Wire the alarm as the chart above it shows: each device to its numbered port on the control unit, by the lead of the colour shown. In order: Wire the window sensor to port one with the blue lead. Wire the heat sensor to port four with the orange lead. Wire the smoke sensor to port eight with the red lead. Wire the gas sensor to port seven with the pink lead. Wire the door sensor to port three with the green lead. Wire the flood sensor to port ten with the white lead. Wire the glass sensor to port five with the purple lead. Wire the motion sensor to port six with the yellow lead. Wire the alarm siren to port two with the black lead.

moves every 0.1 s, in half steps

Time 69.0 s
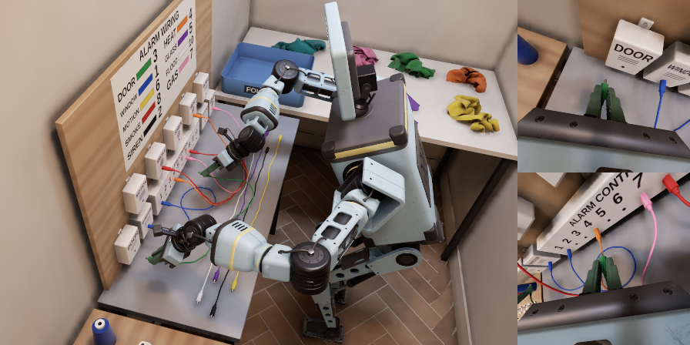C544 R474770524429569490530543585011e540713599 L446774435436577507511500599011e549719396

R440516503495484502500 L484500498500516500500
R464510504496490500500 L492500499500510500500e496494505
R483504504497496501500 L496500498
R494500504
hold
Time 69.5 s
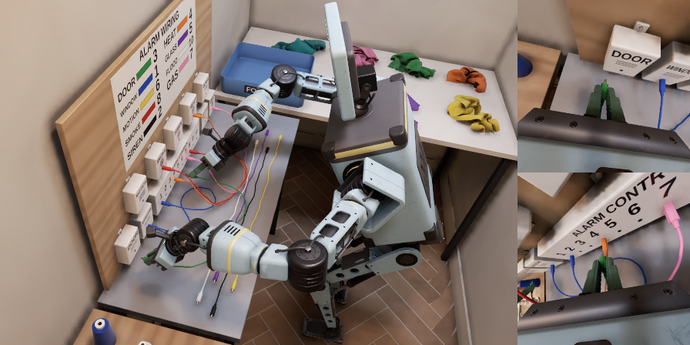C544 R462773524429568479520547586011e540718599 L443774434437577515522500597011e548718397

hold
R496504490 L499506508
R488506478 L495512517
R480510466 L489518528
R471516460 L484520534
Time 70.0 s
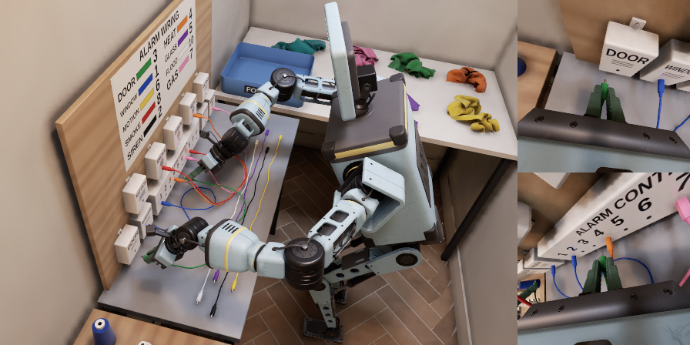C544 R460775520429568480520547586011e539720594 L442776438437577515522500597011e545718399

R469524465 L479516535
R471528477 L480514528
R472520490 L480506518
R474510500 L482502508
R477502503 L481500503
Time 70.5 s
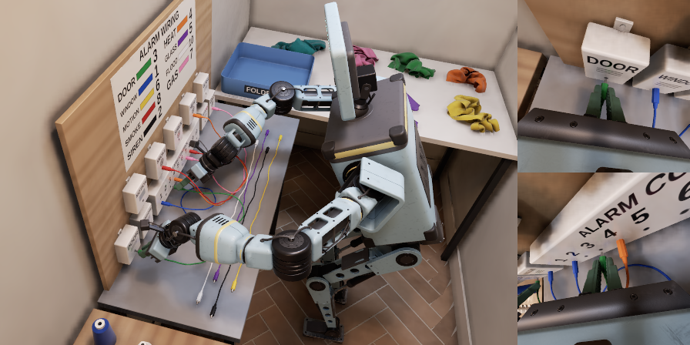C544 R452780515429568480520547586011e539726583 L437779444437577514522500598011e539718405

R481500503 L482500506
R481498503 L483500504
R478498506499500502500 L481500505
R479500504 L481500503
hold
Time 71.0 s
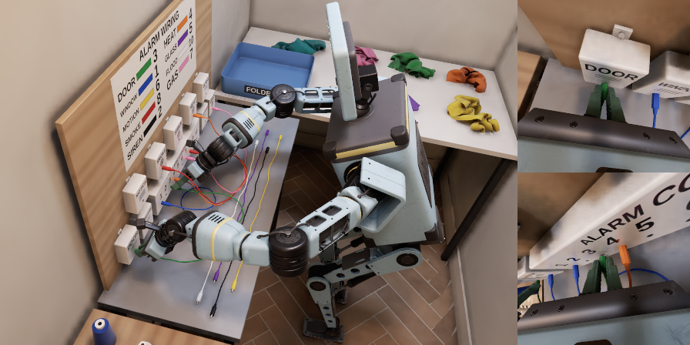C544 R449780515430569479520547586011e539727581 L434779445438577514522500598011e536719407

hold
hold
R474500506 L479500504e489494511
R466500508 L472500506
R469500507 L472500506
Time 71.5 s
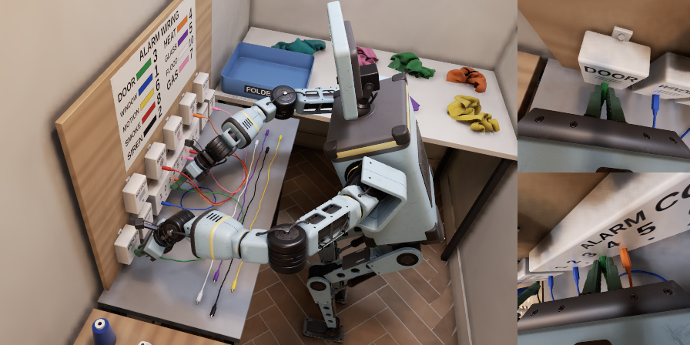C544 R448780516431569479521546586011e540728579 L434779445439578514522500598011e535718408

hold
hold
R488500502 L488500502
R500500500 L500500500
R502500501 L502500501
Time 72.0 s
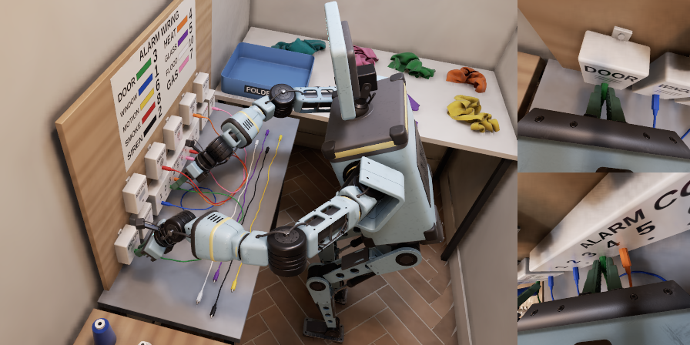C544 R448780516429568479520547586011e539727581 L434779445438577514522500598011e536718407

hold
hold
R499500502500500500512 L499500502500502500512
hold
hold
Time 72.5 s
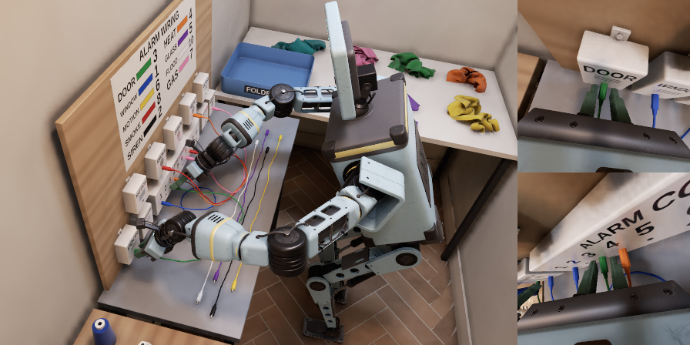C544 R448780516429568479520547586023e539727581 L434779445438577515523500597023e537718407

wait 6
L501500498
hold
hold
L500500500
hold
hold
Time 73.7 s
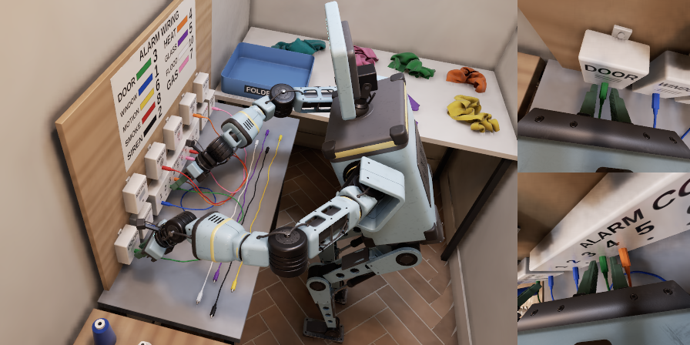C544 R448780516429568479520547586023e539727581 L434779445438577515523500597023e537718406

R511492500 L510492498
R524484504 L519484495500498500500
R547474507503506499500 L534472490499492502500
R568470509505514498497 L547468485500486500500
R584472507507522499500e503446514 L547478481500476500500
